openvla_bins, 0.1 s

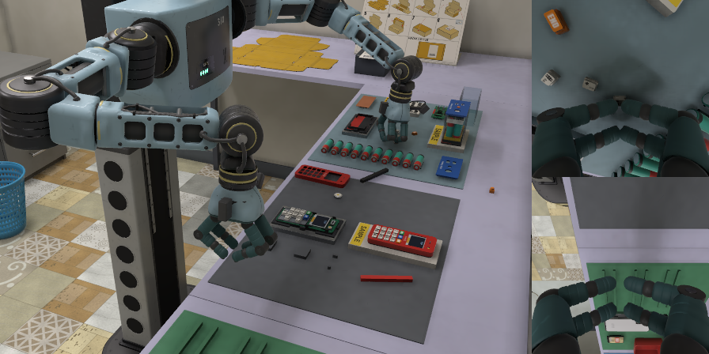R -51 134 937, -6 93 37, 92 19 -34, 7, tips 19 -12 110, 19 12 109, -19 12 109, -19 -12 109. L 351 -96 1628, -12 88 46, 12 47 -87, 3, tips 19 8 109, 19 -10 109, -19 -7 108, -19 7 108. Base. Camera 1492, 0 -88 -48

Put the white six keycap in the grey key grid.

128 128 128 128 128 128 18 128 128 128 128 128 128 128 128 128 128 128 128 128 127 128 128 128 128 0 128 128 128 128 128 128 128 128 128 128 128 128 128 128 128
